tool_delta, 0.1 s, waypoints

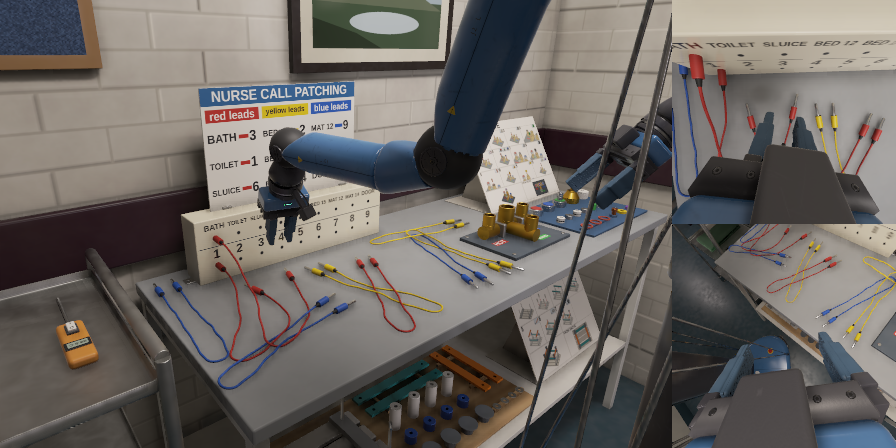R 444 227 789, -68 73 4, 5 0 100, 94. L -123 374 942, -16 93 34, 90 0 43, 30. Base. Camera 1269, 0 35 94, 100 0 0

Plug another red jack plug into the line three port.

R500500501500500500500 L483522532499501501500 B500500500
